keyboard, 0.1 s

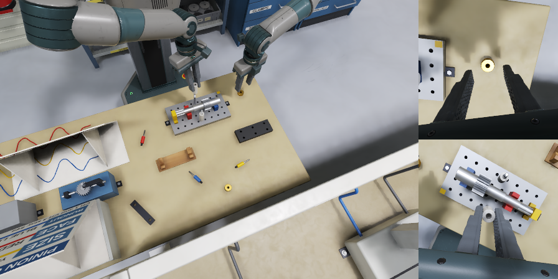R -12 792 544, 14 98 -16, -75 0 -67, 19. L 195 873 610, 0 100 0, 80 0 60, 51. Camera 942, 5 93 38, 100 -6 0

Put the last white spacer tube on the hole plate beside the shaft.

R> a1 f2 x19
